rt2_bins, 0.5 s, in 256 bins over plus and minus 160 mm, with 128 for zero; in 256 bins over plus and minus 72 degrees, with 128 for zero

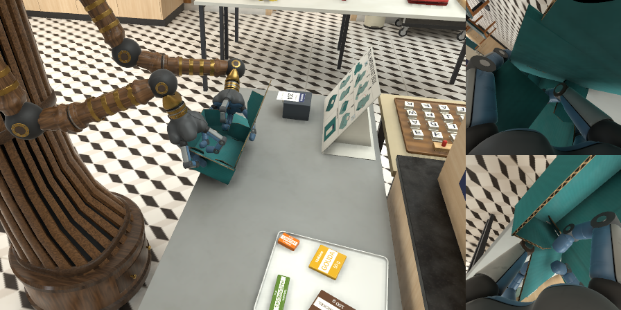R 663 -86 98, 38 1 -92, 92 0 38, 20, tips 0 -6 182, 34 0 132, 0 34 132, -34 1 132. L 674 131 58, 5 -83 -56, 0 56 -83, 0, tips 0 -22 146, 88 2 181, 0 -35 132, -101 3 177. Base. Camera 967 -992 841, -18 78 -60, 97 23 0

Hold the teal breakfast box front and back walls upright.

0 122 106 114 128 128 128 233 128 131 127 128 128 128 128 128 128 127 127 128 128 128 128 128 128 128 254 128 131 126 127 127 128 128 128 128 127 132 128 128 128 128
